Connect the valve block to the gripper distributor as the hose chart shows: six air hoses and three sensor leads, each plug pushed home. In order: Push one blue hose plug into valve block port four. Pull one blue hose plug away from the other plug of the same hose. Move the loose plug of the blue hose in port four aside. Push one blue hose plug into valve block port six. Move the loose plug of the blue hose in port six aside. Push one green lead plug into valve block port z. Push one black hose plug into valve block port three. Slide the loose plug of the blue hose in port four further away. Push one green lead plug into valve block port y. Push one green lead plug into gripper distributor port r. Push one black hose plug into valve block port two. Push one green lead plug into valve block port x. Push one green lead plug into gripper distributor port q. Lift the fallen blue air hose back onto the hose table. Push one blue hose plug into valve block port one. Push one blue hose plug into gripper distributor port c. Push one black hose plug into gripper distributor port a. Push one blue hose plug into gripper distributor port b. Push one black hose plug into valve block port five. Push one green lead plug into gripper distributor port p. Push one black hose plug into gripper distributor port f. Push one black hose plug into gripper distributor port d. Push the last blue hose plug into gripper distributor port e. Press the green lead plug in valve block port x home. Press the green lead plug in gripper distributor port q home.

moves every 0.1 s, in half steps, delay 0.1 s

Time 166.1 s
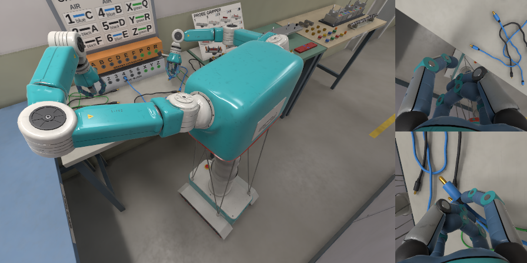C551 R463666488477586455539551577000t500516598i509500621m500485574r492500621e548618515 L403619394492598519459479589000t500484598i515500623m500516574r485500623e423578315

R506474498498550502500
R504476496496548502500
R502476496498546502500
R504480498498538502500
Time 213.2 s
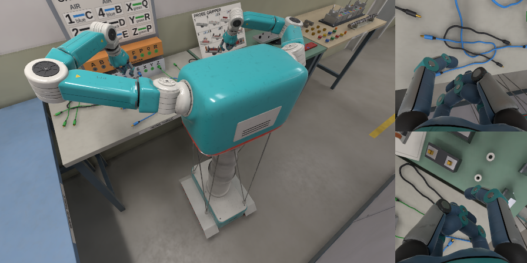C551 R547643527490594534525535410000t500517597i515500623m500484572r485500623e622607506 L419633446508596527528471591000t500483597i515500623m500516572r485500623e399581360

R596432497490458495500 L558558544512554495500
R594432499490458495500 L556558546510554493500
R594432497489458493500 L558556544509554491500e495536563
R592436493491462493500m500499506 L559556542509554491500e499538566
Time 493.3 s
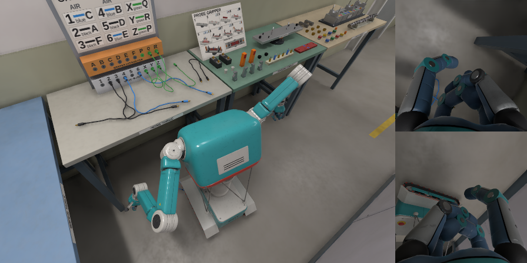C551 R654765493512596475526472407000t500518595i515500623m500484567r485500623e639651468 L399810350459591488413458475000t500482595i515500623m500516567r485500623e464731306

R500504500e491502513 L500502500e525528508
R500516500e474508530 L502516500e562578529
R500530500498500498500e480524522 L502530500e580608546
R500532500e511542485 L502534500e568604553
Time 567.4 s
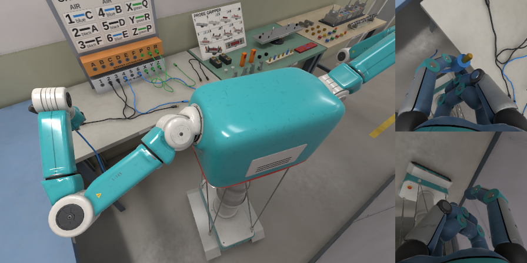C551 R680665440510596473513472405000t500518595i515500623m500484567r485500623e675560404 L391628364470588536444453568000t500482595i516500624m500516567r503500614e425622286

L500408498517506513500e487486513
L500408498517508513500e492474503
L500406498517508513500e496462496
L500406498517506513500e492466503
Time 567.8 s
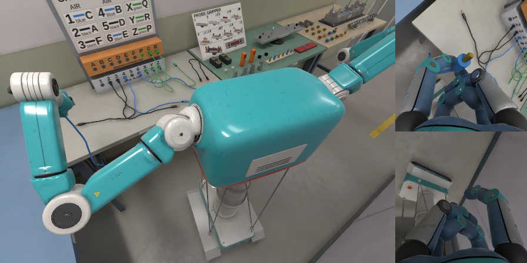C551 R680665440510596473513472405000t500518595i515500623m500484567r485500623e675560404 L391605363463578551455438564000t500482595i516500624m500516567r503500614e423615287

L500408498517506511500
L502408500517506511500
L502408504517504511500
L502408504517502511500
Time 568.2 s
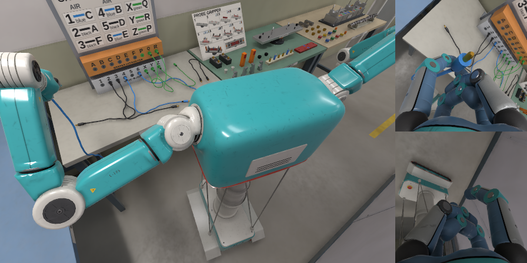C551 R680665440510596473513472405000t500518595i515500623m500484567r485500623e675560404 L391585364460568562463426557000t500482595i516500624m500516567r503500614e419609291

L504408506515502511500
L505408508515500511500
L505408508515500511500
L505408508515500509500
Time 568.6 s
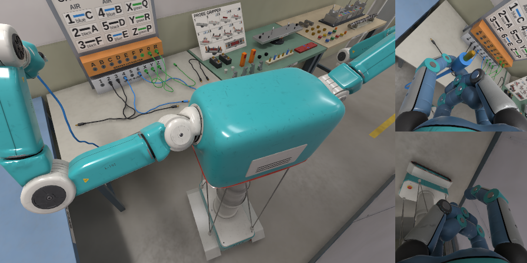C551 R680665440510596473513472405000t500518595i515500623m500484566r485500623e675560404 L392565365456557569470418548000t500482595i516500624m500516567r503500614e415599298

L505410508515498509500
L505414510515498509500
L505430508513500509500
L502452504508500505500
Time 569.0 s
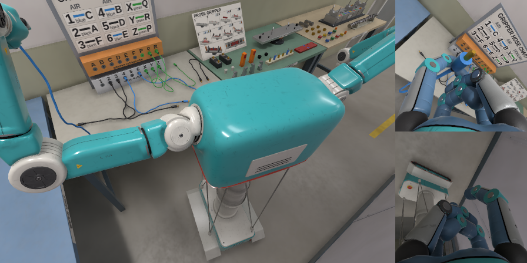C551 R680665440510596473513472405000t500518595i515500623m500484567r485500623e675560404 L393548367452547574475412540000t500482595i516500624m500516567r503500614e413592304

L500474500504500504500
L502490500502500502500
hold
hold
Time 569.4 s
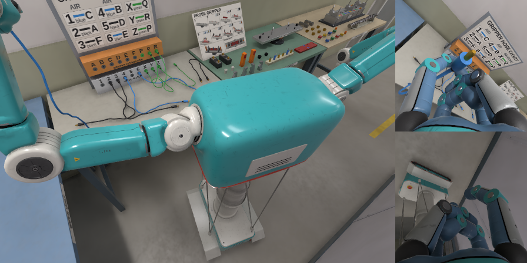C551 R680665440510596473513472405000t500518595i515500623m500484567r485500623e675560404 L394541368451542576477409536000t500482595i516500624m500516567r503500614e413588306

hold
hold
hold
hold
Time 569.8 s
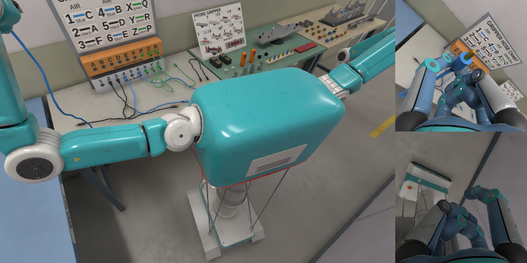C551 R680665440510596473513472405000t500518595i515500623m500484567r485500623e675560404 L394541368451542576477409536000t500482595i516500624m500516567r503500614e413588306

hold
hold
hold
B504500500
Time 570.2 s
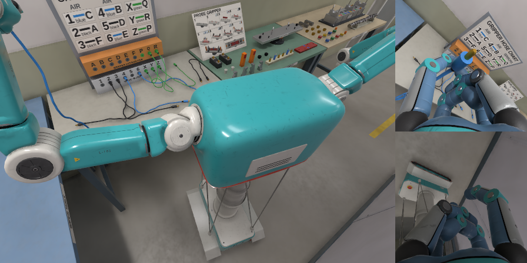C551 R680665440510596473513472405000t500518595i515500623m500484567r485500623e675560404 L394541368451542576477409536000t500482595i516500624m500516567r503500614e413588306

B516500500
R500498502 B531500500
B543500500
B549500500
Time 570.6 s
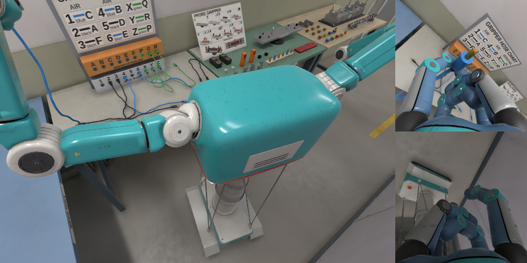C551 R677665449510596474513473405000t500518595i515500623m500484566r485500623e671560416 L391541377451542576477409536000t500482595i516500624m500516567r503500614e409588318

B549500500
B544500499
B533500499
B517500500
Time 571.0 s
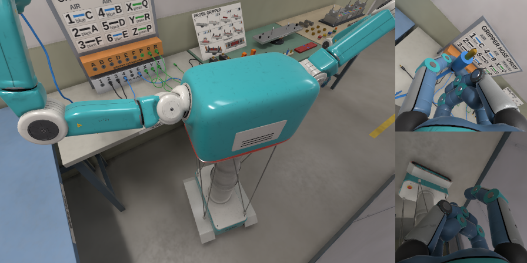C551 R671665466510596473513472405000t500518595i515500623m500484567r485500623e667560430 L385542395451543576477409536000t500482595i516500624m500516567r503500614e404588333

B508500508
B508500524
R498498502 L500498498 B511501541
L494502506 B512500549
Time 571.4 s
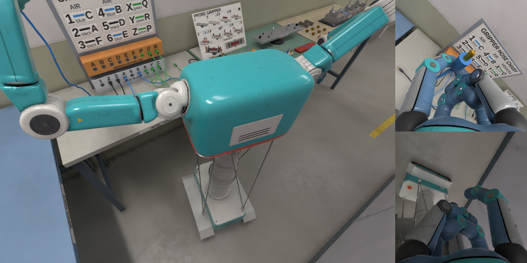C551 R666665477510596474517473405000t500518595i515500623m500484567r485500623e661560444 L383541393448542574476409535000t500482595i516500624m500516567r503500614e405588331

B511499545
B507500531
hold
R502496498 L498498500
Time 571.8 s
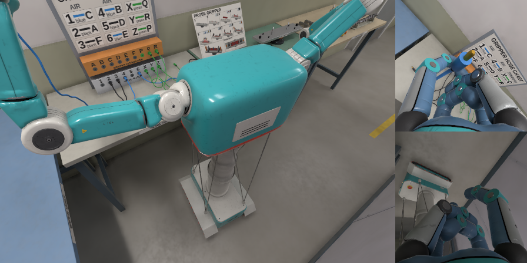C551 R655665494513596475526472408000t500518595i515500623m500484567r485500623e656560458 L382541381441542569473409532000t500482595i516500624m500516567r503500614e410589323

hold
R502498498
hold
hold
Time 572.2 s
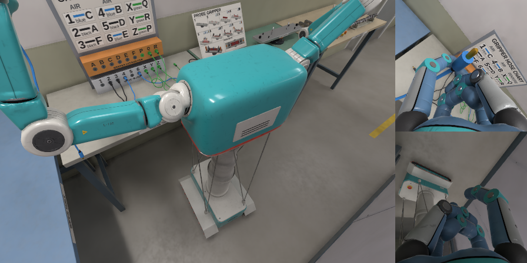C551 R654665494513596475527472408000t500518595i515500623m500484567r485500623e655560458 L382541381441542568472409532000t500482595i516500624m500516567r503500614e410588323

hold
hold
hold
hold
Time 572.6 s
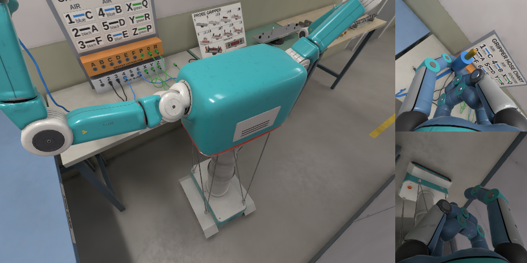C551 R654665494513596475527472408000t500518595i515500623m500484566r485500623e655560458 L382542381441542568472409532000t500482595i516500624m500516567r503500614e410588323

B500500500
hold
hold
hold
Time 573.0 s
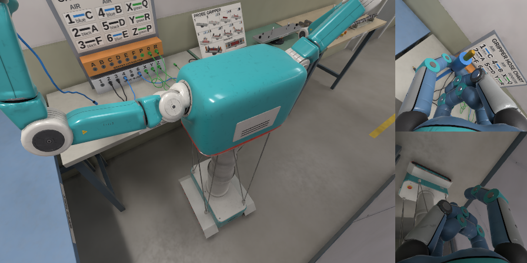C551 R654665494513596475527472408000t500518595i515500623m500484567r485500623e655560458 L382542381441542568472409532000t500482595i516500624m500516567r503500614e410588323

hold
hold
hold
hold
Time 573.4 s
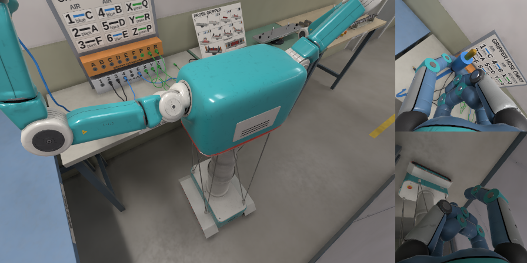C551 R654665494513596475527472408000t500518595i515500623m500484567r485500623e655560458 L382542381441542568472409532000t500482595i516500624m500516567r503500615e410588323

hold
hold
hold
hold
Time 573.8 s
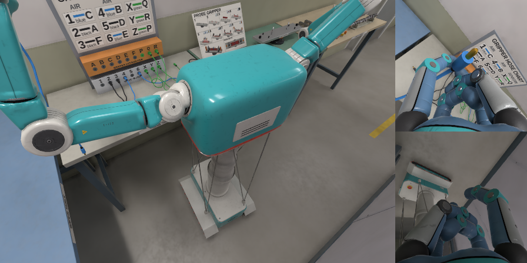C551 R654665494513596475527472408000t500518595i515500623m500484567r485500623e655560458 L382542381440542568472409532000t500482595i516500624m500516567r503500615e410588323

hold
hold
hold
hold
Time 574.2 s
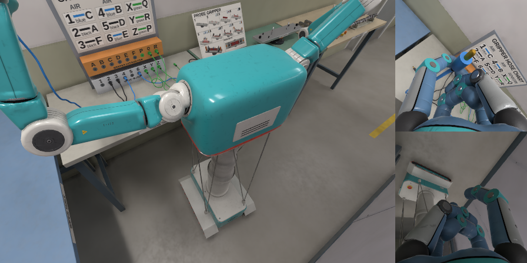C551 R654665494513596475527472408000t500518595i515500623m500484567r485500623e655560458 L382542381440542568472409532000t500482595i516500624m500516567r503500615e410588323

hold
hold
hold
hold
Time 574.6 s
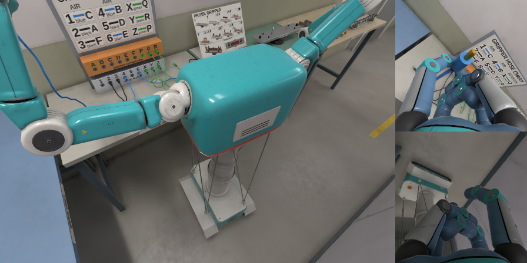C551 R654665494513596475527472408000t500518595i515500623m500484566r485500623e655560458 L382542381440542568472409532000t500482595i516500624m500516567r503500615e410588323

hold
hold
hold
hold
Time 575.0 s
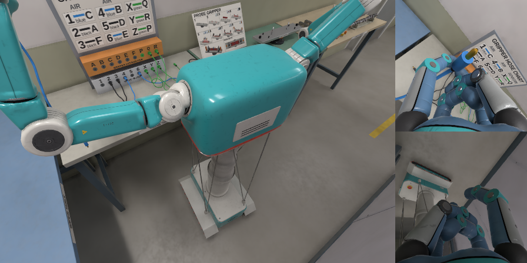C551 R654665494513596475527472408000t500518595i515500623m500484567r485500623e655560458 L382542381440542568472409532000t500482595i516500624m500516567r502500615e410588323

hold
hold
hold
hold
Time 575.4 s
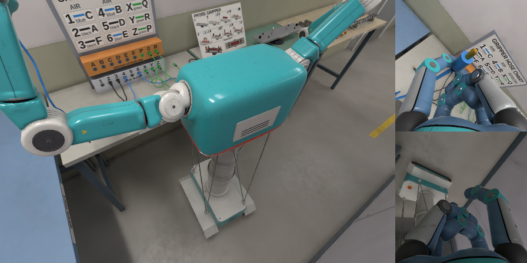C551 R654665494513596475527472408000t500518595i515500623m500484567r485500623e655560458 L382542381440542568472409532000t500482595i516500624m500516567r502500615e410588323

hold
hold
hold
hold
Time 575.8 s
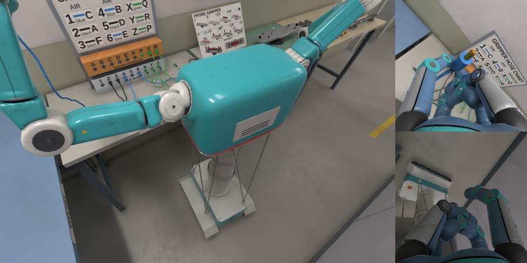C551 R654665494513596475527472408000t500518595i515500623m500484567r485500623e655560458 L382542381440542568472409532000t500482595i516500624m500516567r502500615e410588323

hold
hold
hold
hold
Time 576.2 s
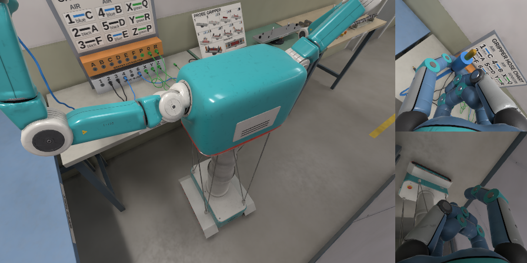C551 R654665494513596475527472408000t500518595i515500623m500484567r485500623e655560458 L382542381440542568472409532000t500482595i516500624m500516567r502500615e410588323

hold
hold
hold
hold
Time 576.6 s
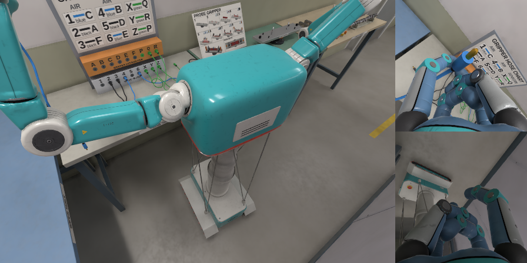C551 R654665494513596475527472408000t500518595i515500623m500484566r485500623e655560458 L382542381440542568472409532000t500482595i516500624m500516567r502500615e410588323

hold
hold
hold
hold
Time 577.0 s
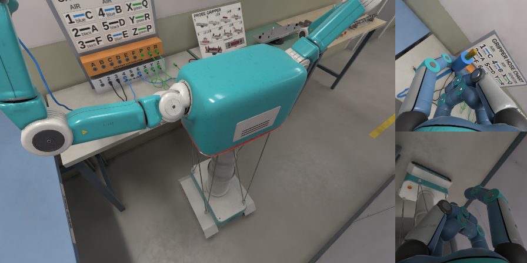C551 R654665494513596475527472408000t500518595i515500623m500484567r485500623e655560458 L382542381440542568472409532000t500482595i516500624m500516567r502500615e410588323

hold
hold
hold
hold
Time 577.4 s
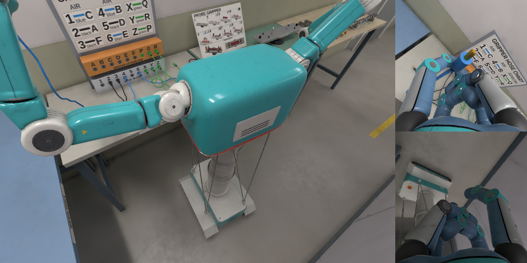C551 R654665494513596475527472408000t500518595i515500623m500484567r485500623e655560458 L382542381440542568472409532000t500482595i516500624m500516567r502500615e410588323

hold
hold
hold
hold
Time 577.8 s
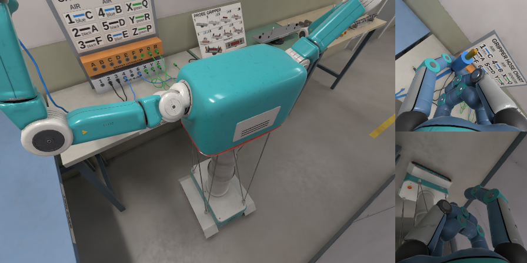C551 R654665494513596475527472408000t500518595i515500623m500484567r485500623e655560458 L382542381440542568472409532000t500482595i516500624m500516567r502500615e410588323

hold
hold
hold
hold
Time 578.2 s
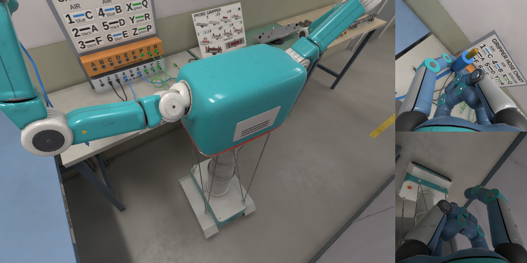C551 R654665494513596475527472408000t500518595i515500623m500484567r485500623e655560458 L382542381440542568472409532000t500482595i516500624m500516567r502500615e410588323

hold
hold
hold
hold
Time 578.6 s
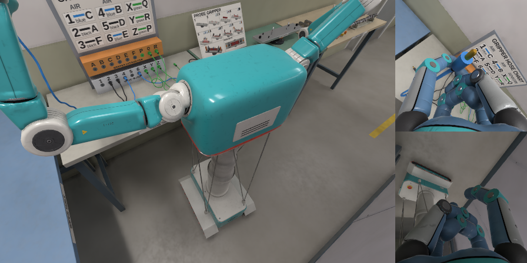C551 R654665494513596475527472408000t500518595i515500623m500484566r485500623e655560458 L382542381440542568472409532000t500482595i515500624m500516567r502500615e410588323

hold
hold
hold
hold
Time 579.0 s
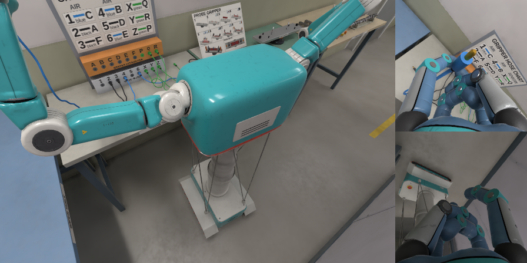C551 R654665494513596475527472408000t500518595i515500623m500484567r485500623e655560458 L382542381440542568472409532000t500482595i515500624m500516567r502500615e410588323

hold
hold
hold
hold
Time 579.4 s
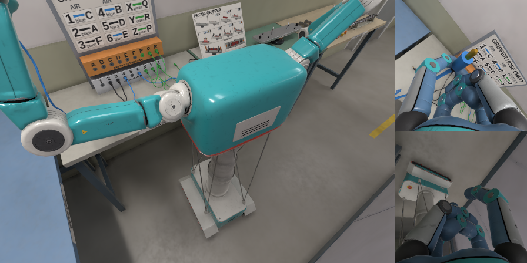C551 R654665494513596475527472408000t500518595i515500623m500484567r485500623e655560458 L382542381440542568472409532000t500482595i515500624m500516567r502500615e410588323

hold
hold
hold
hold
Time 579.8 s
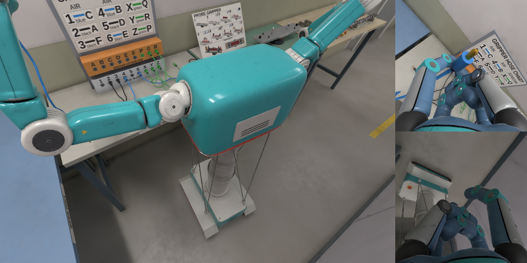C551 R654665494513596475527472408000t500518595i515500623m500484567r485500623e655560458 L382542381440542568472409532000t500482595i515500624m500516567r502500615e410588323

hold
hold
hold
hold
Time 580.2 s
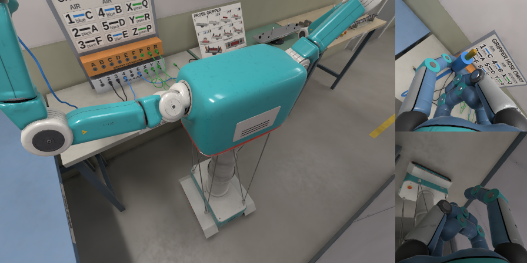C551 R654665494513596475527472408000t500518595i515500623m500484567r485500623e655560458 L382542381440542568472409532000t500482595i515500624m500516567r502500615e410588323

hold
hold
hold
hold
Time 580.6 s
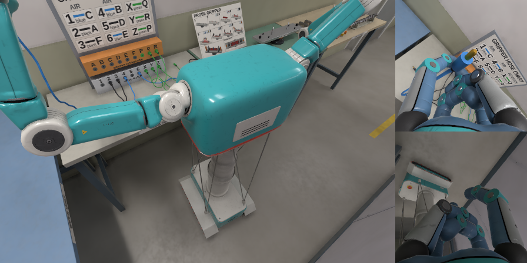C551 R654665494513596475527472408000t500518595i515500623m500484566r485500623e655560458 L382542381440542568472409532000t500482595i515500624m500516567r502500615e410588323

hold
hold
hold
hold
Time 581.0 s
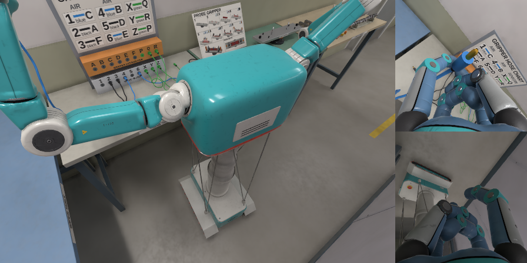C551 R654665494513596475527472408000t500518595i515500623m500484567r485500623e655560458 L382542381440542568472409532000t500482595i515500624m500516567r502500615e410588323

hold
hold
hold
hold
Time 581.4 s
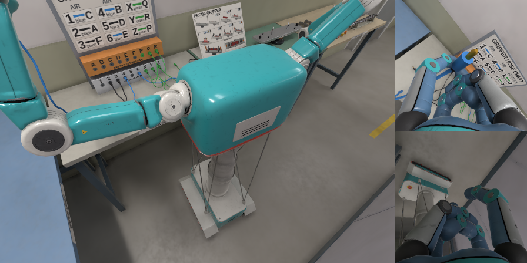C551 R654665494513596475527472408000t500518595i515500623m500484567r485500623e655560458 L382542381440542568472409532000t500482595i515500624m500516567r502500615e410588323

hold
hold
hold
hold
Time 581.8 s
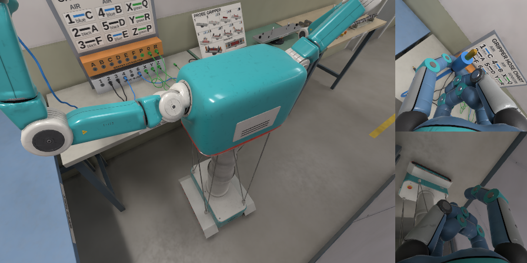C551 R654665494513596475527472408000t500518595i515500623m500484567r485500623e655560458 L382542381440542568472409532000t500482595i515500624m500516567r502500615e410588323

hold
hold
hold
hold
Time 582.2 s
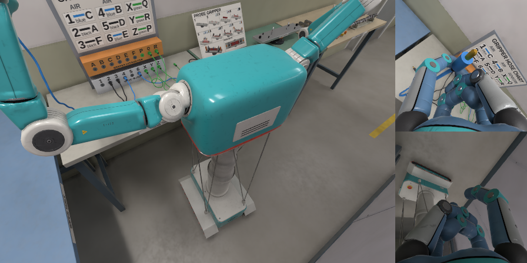C551 R654665494513596475527472408000t500518595i515500623m500484567r485500623e655560458 L382542381440542568472409532000t500482595i515500624m500516567r502500615e410588323

hold
hold
hold
hold
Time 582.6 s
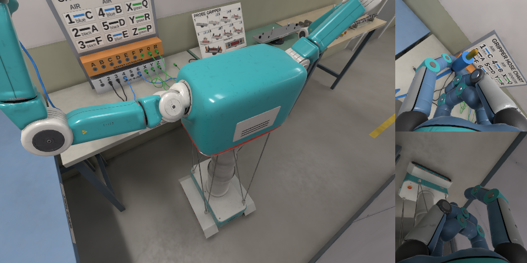C551 R654665494513596475527472408000t500518595i515500623m500484566r485500623e655560458 L382542381440542568472409532000t500482595i515500624m500516567r502500615e410588323

hold
hold
hold
hold
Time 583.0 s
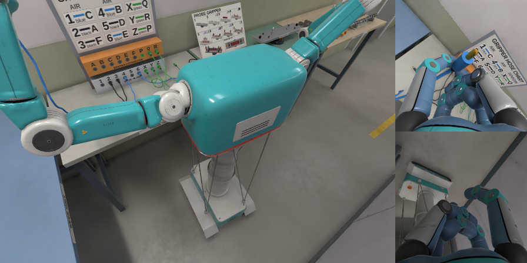C551 R654665494513596475527472408000t500518595i515500623m500484567r485500623e655560458 L382542381440542568472409532000t500482595i515500624m500516567r502500615e410588323

hold
hold
L498498500
L488500501500504500500
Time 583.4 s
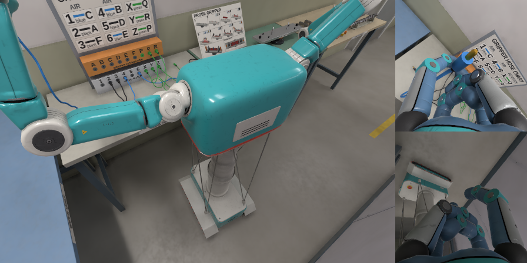C551 R654665494513596475527472408000t500518595i515500623m500484567r485500623e655560458 L382542381440542568472409532000t500482595i515500624m500516567r502500615e410588323

L474502502502508502500
L454504504504514502500
L440504507504518504500
L435504509504518504500
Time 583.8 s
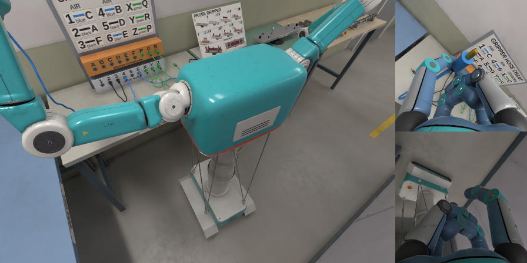C551 R654665494513596475527472408000t500518595i515500623m500484567r485500623e655560458 L375542382446541573476409533000t500482595i515500624m500516567r502500615e410590322

L434506507504518504500
L438508507504518504500
L442508506504518502500
L450510504504516502500
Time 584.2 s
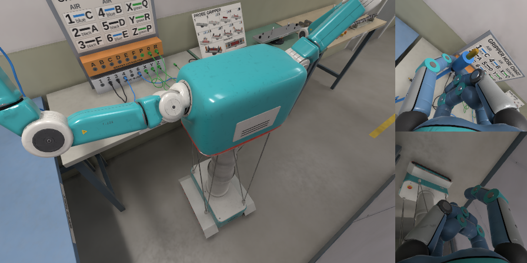C551 R654665494513596475527472408000t500518595i515500623m500484567r485500623e655560458 L361544384456538582482407533000t500482595i515500624m500516567r502500615e409590324

L460514503504512502500
L472518500502508502500
L480520498500506502500
L488522497500506500500
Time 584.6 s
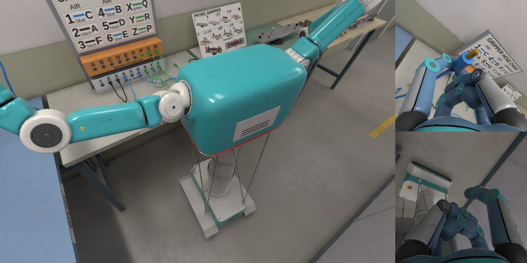C551 R654665494513596475527472408000t500518595i515500623m500484566r485500623e655560458 L353548385463536586486407533000t500482595i515500624m500516567r502500615e409591324

L492522499
L500524502502506500500e505516486
L508526505502512502500e507520483
L525528512502516502500
